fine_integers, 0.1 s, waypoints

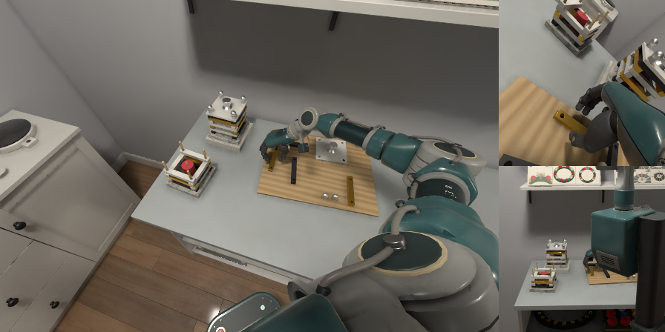R 519 -337 54, -1 -1 -100, 64 77 -1, 35, tips 15 21 124, 24 72 125, 6 71 125, -9 41 66, -22 39 59. Base. Head -26 54. Camera 119 -38 672, 53 -26 -81, -44 -90 0
51920,-33747,5447,-10612,-29497,154,3542,1482,2107,12424,2402,7160,12526,641,7139,12544,-947,4059,6644,-2163,3933,5922,0,0,0,-4589,9360

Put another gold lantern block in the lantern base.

52008,-33567,5047,-10622,-29499,152,2374,1489,2392,12423,2383,6816,12525,640,6794,12542,-1047,4059,6634,-2063,3933,5922,4,4,-2,-4555,9362
